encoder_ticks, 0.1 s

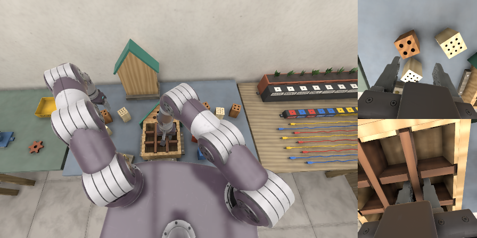R joints -44 75 3 85 4 16 31, 368 117 881, 0 2 -100, 16 -99 -2, 24. L joints 37 61 20 59 0 40 -37, 462 493 976, 0 0 -100, -1 -100 0, 65. Torso joints 892. Base. Camera 9 11 1750, 49 5 -87, 11 -99 0
1545,2907,2079,3013,2093,2232,2400,24,2469,2738,2275,2720,2048,2509,1623,65,892,0,0,2048

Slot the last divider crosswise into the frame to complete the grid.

1547,2860,2083,3052,2100,2234,2389,24,2469,2732,2278,2725,2048,2505,1622,65,892,0,0,2048
